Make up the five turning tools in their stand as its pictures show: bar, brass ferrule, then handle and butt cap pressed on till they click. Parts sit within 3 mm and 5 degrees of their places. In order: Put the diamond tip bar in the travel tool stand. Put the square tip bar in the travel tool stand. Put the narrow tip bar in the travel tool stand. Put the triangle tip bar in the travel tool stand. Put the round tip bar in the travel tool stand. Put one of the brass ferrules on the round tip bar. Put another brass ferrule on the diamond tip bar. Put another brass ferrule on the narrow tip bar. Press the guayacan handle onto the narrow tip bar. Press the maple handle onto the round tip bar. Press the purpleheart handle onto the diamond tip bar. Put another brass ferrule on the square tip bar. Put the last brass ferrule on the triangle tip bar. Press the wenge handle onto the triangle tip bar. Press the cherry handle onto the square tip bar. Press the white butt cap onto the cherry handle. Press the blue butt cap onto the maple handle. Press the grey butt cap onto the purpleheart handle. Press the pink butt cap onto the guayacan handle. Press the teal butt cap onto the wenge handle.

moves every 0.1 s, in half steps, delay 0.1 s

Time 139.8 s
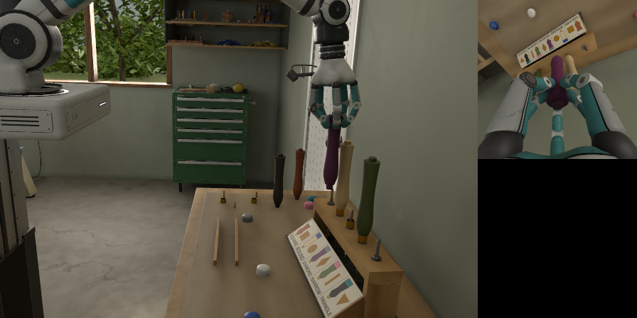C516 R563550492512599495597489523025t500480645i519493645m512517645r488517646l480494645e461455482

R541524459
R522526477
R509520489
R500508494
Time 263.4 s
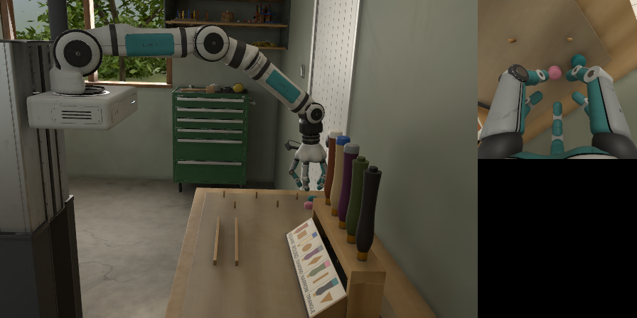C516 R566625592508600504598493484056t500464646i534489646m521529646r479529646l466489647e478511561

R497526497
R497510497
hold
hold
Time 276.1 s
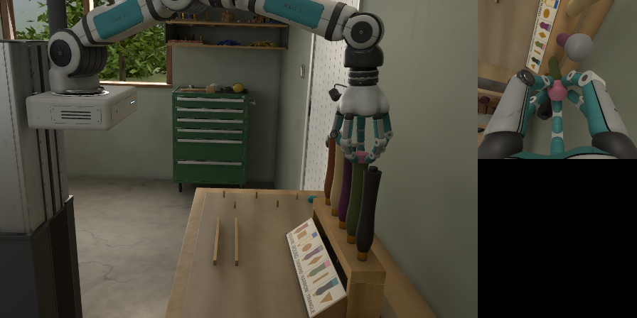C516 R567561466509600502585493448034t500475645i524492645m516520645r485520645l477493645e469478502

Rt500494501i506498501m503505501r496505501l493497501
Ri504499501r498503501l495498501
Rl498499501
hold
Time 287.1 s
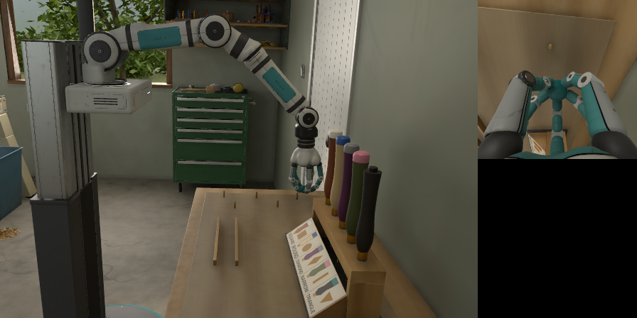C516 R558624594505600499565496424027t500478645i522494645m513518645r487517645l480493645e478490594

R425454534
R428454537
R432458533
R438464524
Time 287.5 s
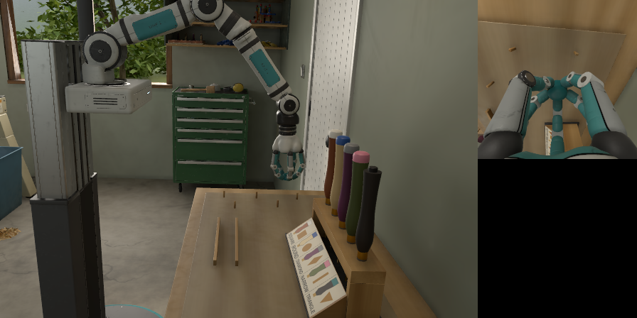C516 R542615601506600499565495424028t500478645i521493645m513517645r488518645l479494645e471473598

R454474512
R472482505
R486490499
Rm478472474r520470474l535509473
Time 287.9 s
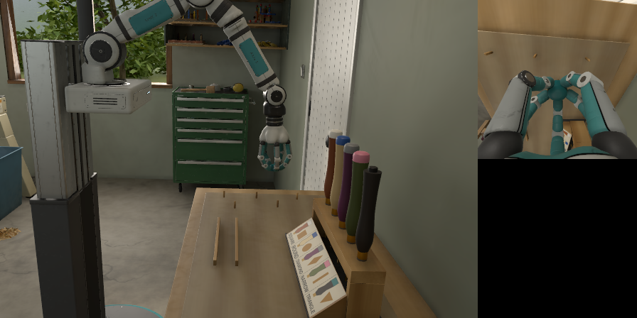C516 R534610604505600499565496424027t500478645i521492645m514517645r489518645l479495645e468467599

hold
Ri465512473l536508473
hold
B500494500
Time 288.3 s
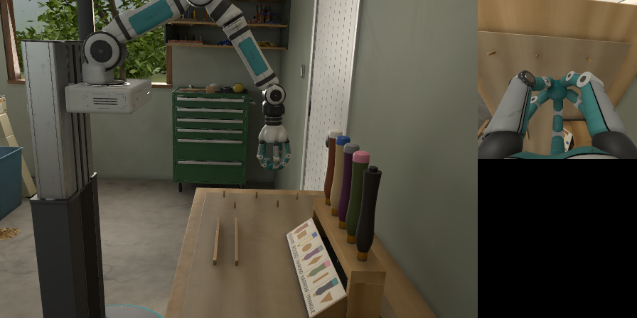C516 R534610604505600499565496424027t500478645i521493645m514517645r489518645l479494645e468467599

B500484500
Rr519470475 B500472500
B500461499
B500451499
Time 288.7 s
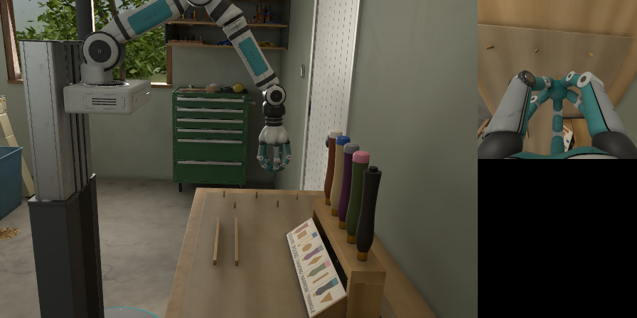C516 R534610596505600499565496424027t500478645i521493645m513517645r488517645l479494645e468467588

B500443499
B500438500
B500435499
B500434499
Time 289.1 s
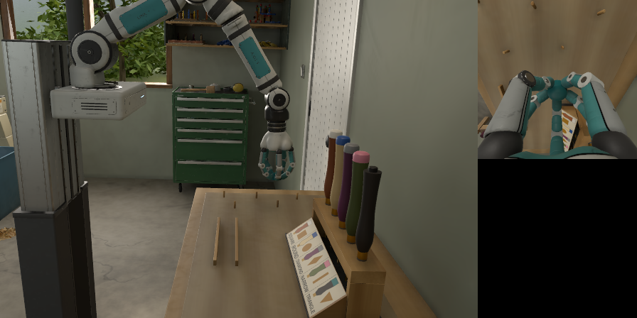C516 R534610570505600499565496424027t500478645i522494645m512518645r487516645l480492645e468467562

Ri464508473m480470475r522472475l535511473 B500434499
B500437499
B499441499
B499448499
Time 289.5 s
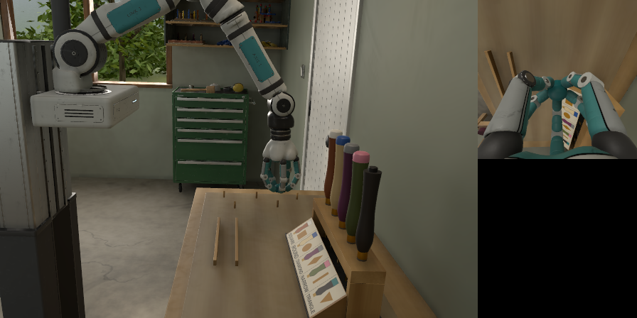C516 R535610541505600499565496424027t500478645i522494645m512518645r487517645l480493645e468467534

B500456500
B500467500
B500478500
Rt500526483i464508473m481470475l535512473 B500489499
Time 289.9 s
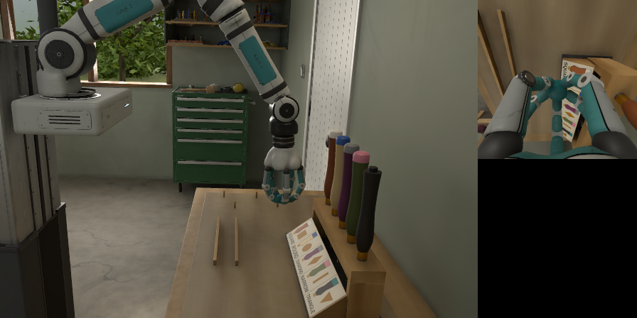C516 R535610523505600499565496424027t500478645i522494645m512518645r487517645l480493645e468467519

hold
hold
hold
hold
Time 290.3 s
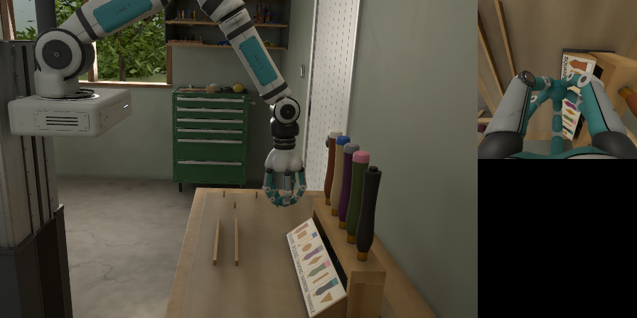C516 R535610523505600499565496424027t500478645i521493645m513517645r488517645l480493645e468467518

hold
R495488488500500503500
R491474478500500506500
R486450458500500508500
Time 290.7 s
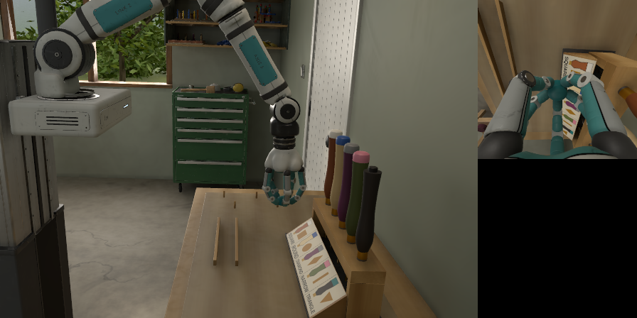C516 R534609521503600499565497424027t500478645i521493645m513517645r488517645l480494645e467466517

R485430440500500511500
R487414425501502513500
R492406418501502510500m479471475r520471476l535509473
R503402415
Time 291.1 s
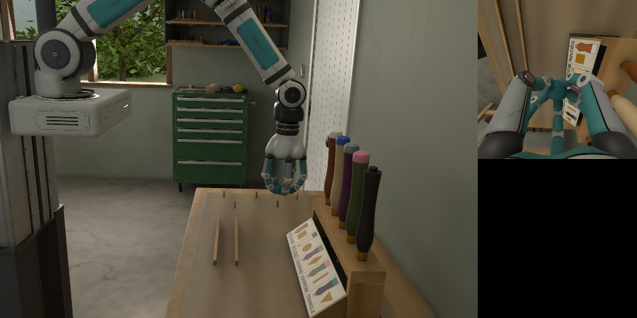C516 R532593508496600499564502423027t500478645i521492645m514516645r489518645l479495645e461457509

R512402416501500501500i464511473m478472475r518470476l536507473
R523402419501500499500
R531404422500500494500
R538404426499498493500
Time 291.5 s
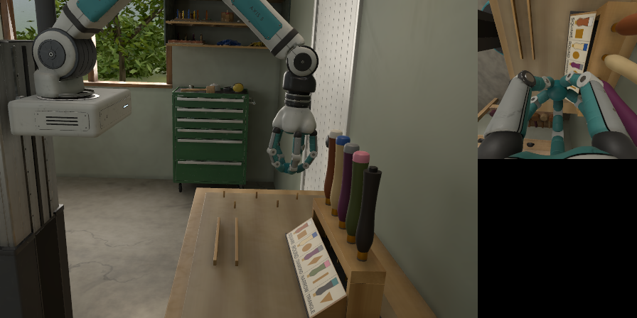C516 R535572491496600500564503423027t500478645i521492645m514517645r489518645l479494645e454451502

R542404428499496493500
R548414431499494493500t500527482i465512473m478473475l536507473
R551428434500494494500
R552452435500492497500
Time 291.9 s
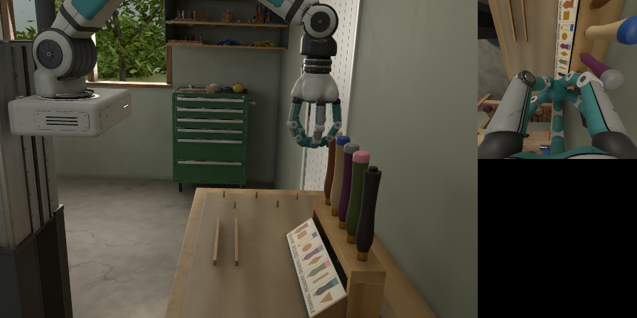C516 R546553475501600500567499425027t500478645i521493645m513517645r488518645l479494645e454452497

R553472437499492499500
R552488435499492499500
R552496435500492500500i464508473m481470475l535511473
R548498434500492497500
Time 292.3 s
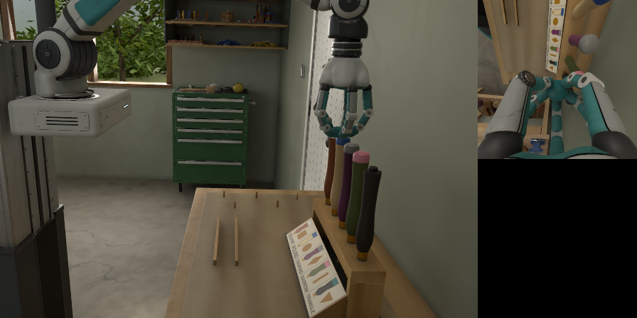C516 R558548462502600500571499430027t500478645i522495645m511518645r486516645l480492645e463464490

R544502435500492497500
R532510443499494496500
R520524457499494496500
R509526475i464507473r522473476l535511473
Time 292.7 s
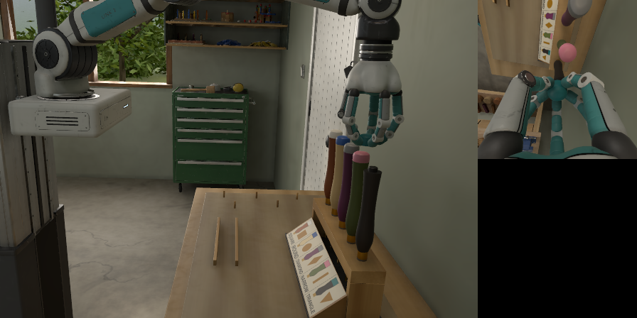C516 R567550449503600500575498434027t500478645i522494645m512518645r487516645l480492645e469478484

R503524489
R500512497
hold
hold
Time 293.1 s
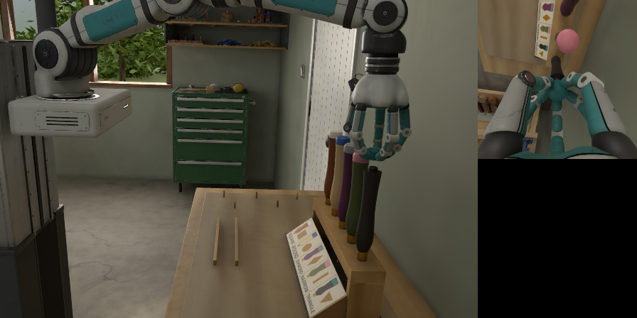C516 R568554446504600500575497434027t500478645i521494645m512518645r487517645l480493645e470481483

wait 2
Ri463507473m481470475l535512473
R496498504
R497498506
hold
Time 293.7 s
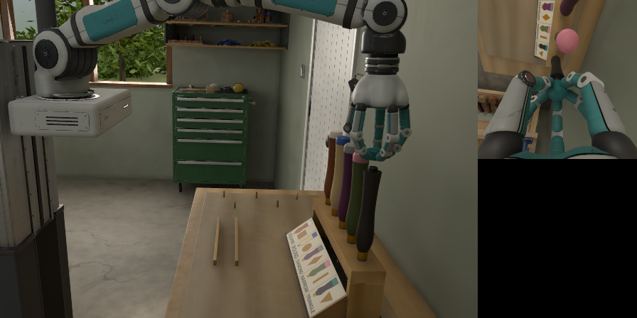C516 R568554447504600500575497434027t500478645i521493645m513517645r488517645l480493645e470480483

R496500501
Ri464510473r519471476l536508473
hold
Rm477473475r517470476l536506473
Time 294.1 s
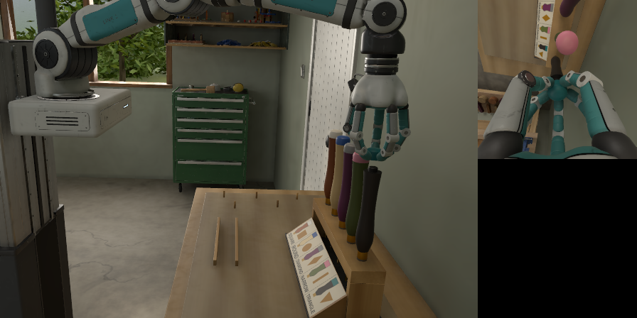C516 R568554447504600500575497434027t500478645i521491645m515516645r490518645l479495645e470480483

hold
hold
R499506501i464511473m478473476
R500516500499500499500
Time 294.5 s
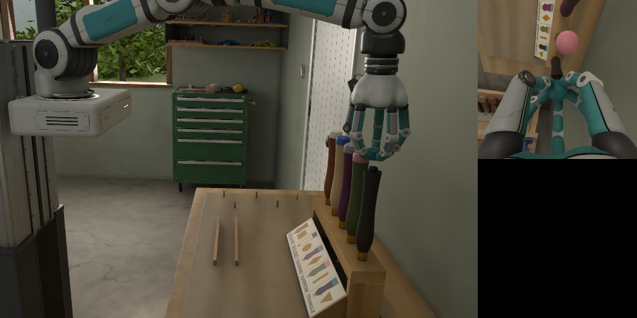C516 R568554447504600500575497434027t500478645i521492645m514517645r489518645l479494645e470480483

R499520499
R497518500
R497518500i465512473l536506473
R496520501
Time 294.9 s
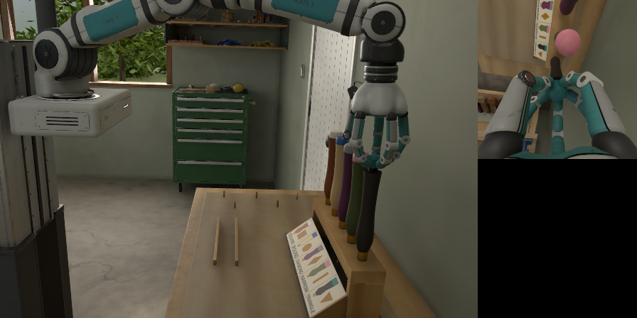C516 R568559447505600500575496434027t500478645i521492645m514517645r489518645l479494645e471481483

R496522501
R497522500
R497528500
R496532501
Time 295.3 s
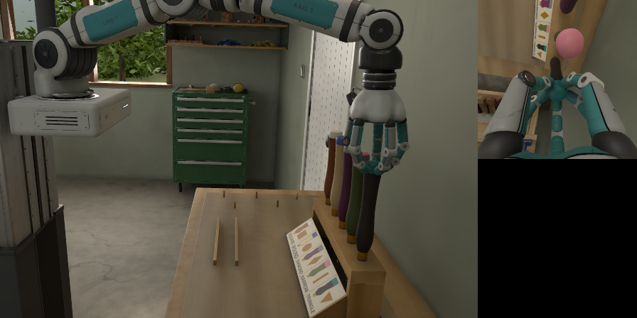C516 R568561447506600499575495434027t500478645i522495645m512518645r487517645l480492645e471482483

R496532501t500525485m479470474r522471473l534513474
hold
hold
R497512500
R497494500
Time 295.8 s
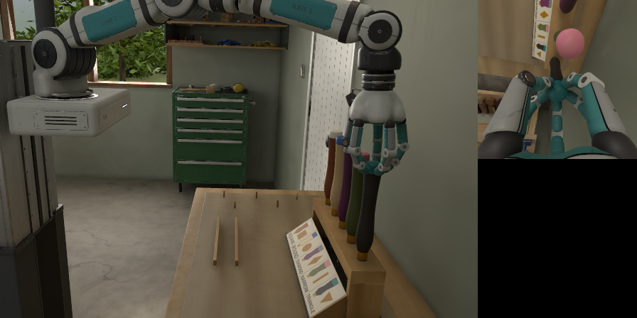C516 R568561447506600499575495434027t500478645i522495645m512518645r487517645l480493645e471482483

R497478500
R497464500
R496460501
R494468503
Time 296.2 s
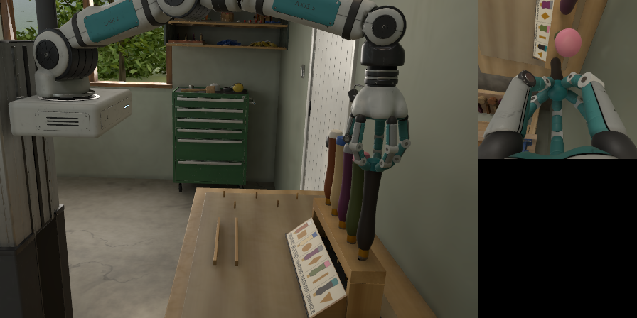C516 R568557447505600500575496434027t500478645i522495645m512518645r487517645l480493645e470481483

R496482501
R497492500
hold
hold
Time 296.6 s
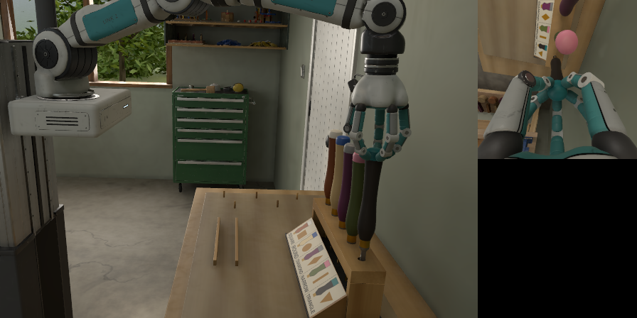C516 R568555447505600500575496434027t500478645i522495645m512518645r487517645l480493645e470480483

R496510501
R496522501
R497528500
R499522501
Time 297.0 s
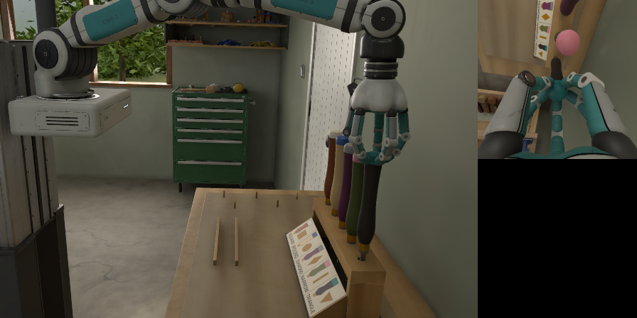C516 R568558447505600500575496434027t500478645i522495645m512518645r487517645l480493645e470481483

R497514500t500525484i465510474l535511473
R497506500
hold
hold
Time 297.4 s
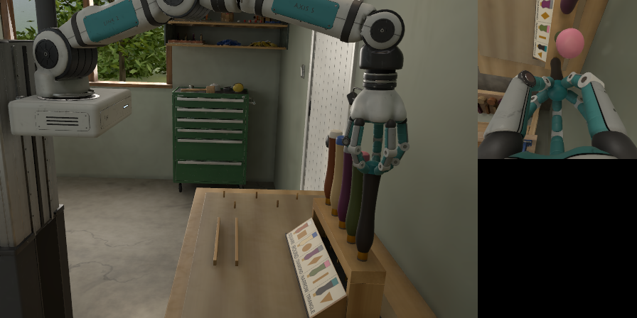C516 R568561446505600500575496434027t500478645i522495645m512518645r487517645l480493645e471482483

R497500503t500514493i480506489m488483489r512484489l519507489
Rt500500501i499500500m500499500r500499500l501500500
Rt500499500i501500500m500501500r500501500l499500500
hold
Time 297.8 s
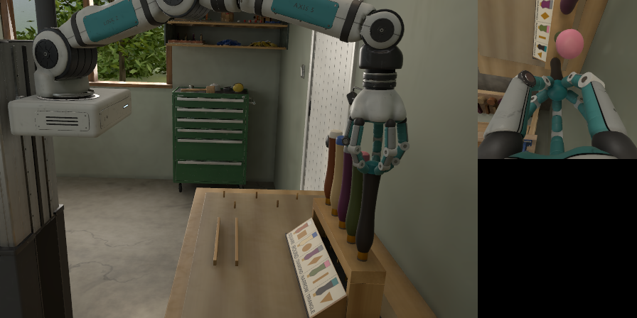C516 R568561447505600500575496434032t500476646i524494646m513520646r486519646l478492646e471482483

R497502500t500500499i500500499m500500499r500500499l500500499
Rt500499499
Rt500495500i504498500m503503500r498503500l496498500
Rt500493500i505497500m505505500r496506500l493498500
Rt500494501i506496501r496506501l493498501
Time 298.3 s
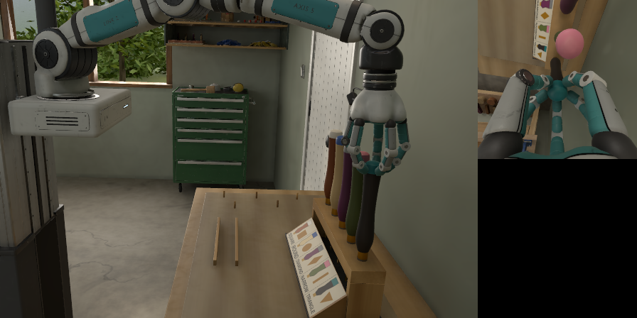C516 R568561447505600500575496434036t500473645i526493646m515521646r485520646l476491645e471482483

Rt500498501i503498501m503503501l496499501
Rm501501501r499502501
hold
Rl500501500
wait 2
R497486500t500496500i503499500m502503500r498503500l497499500
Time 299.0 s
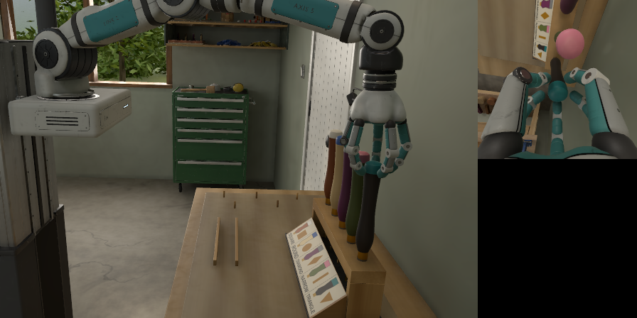C516 R568561447505600500575496434046t500469646i530491647m518525647r481525647l471491646e471482483

R497474503t500493500i507498500m504506500r496506500l493498500
R494462511500498500500t500490500i510497500m506508500r494508500l490497500
R489456524t500489500i511496500m507509500r494509500l489496500
R480458543500494497500t500489500i511496500m507509500r493509500l489496500
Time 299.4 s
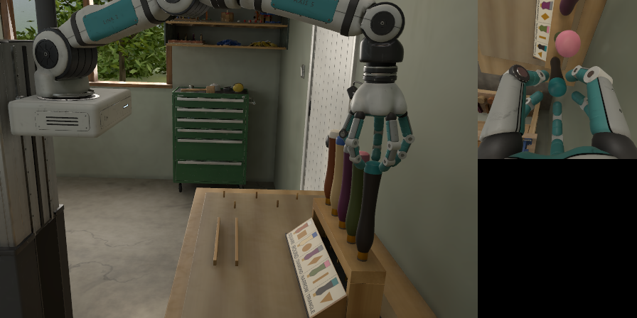C516 R568556448505600500576496435061t500461647i537488647m522531647r477531647l463488646e469477484

R468464560499492496500t500492500i508497500m505507500r495507500l492497500
R449466566497492494500
R435464560499494493500
R421462535499498490500
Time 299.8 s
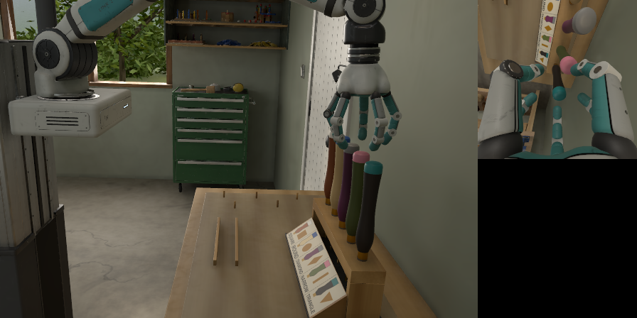C516 R560548460509600499579492439081t500452647i546485647m528539647r472539647l454485647e458457492

R412464511498504489500
R416468488498506489500
R426472476498508489500
R449480477498508491500
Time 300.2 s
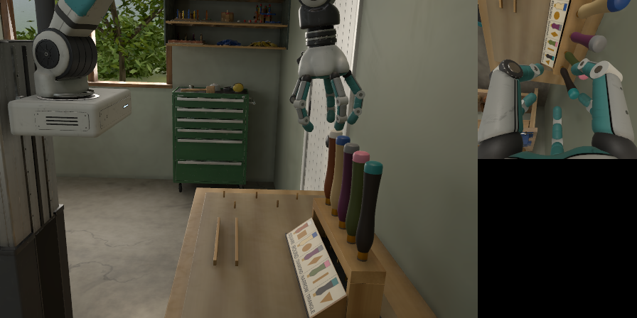C516 R543541461518598496576484437081t500451647i546485647m528539647r471539647l454485647e440442495

R469486485
R486494491499502499500
hold
hold
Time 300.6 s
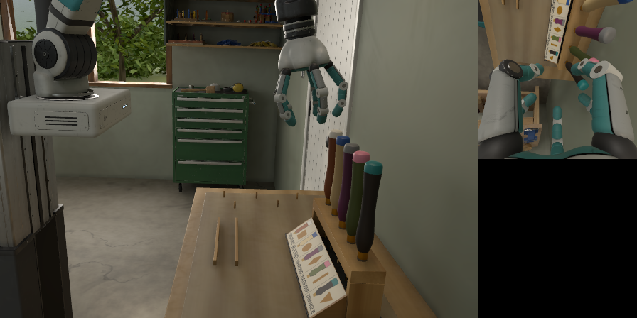C516 R538539458521598494574480435081t500451647i546485647m528539647r471539647l454485647e436439496

hold
hold
hold
hold
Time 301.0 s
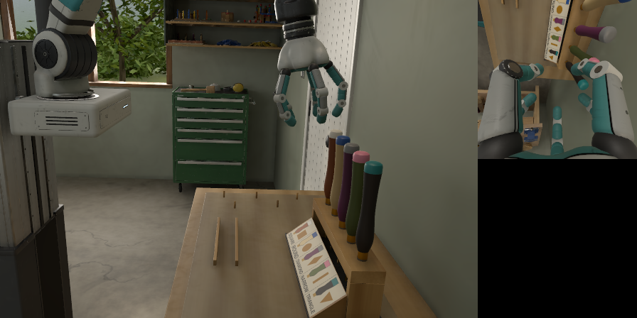C516 R537539458521598494574481435081t500451647i546485647m528539647r471539647l454485647e436439496

hold
hold
hold
hold
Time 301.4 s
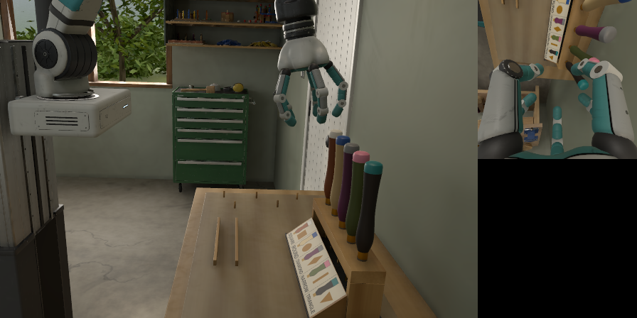C516 R538539458521598494574481435081t500451647i546485647m528539647r471539647l454485647e436439496

done
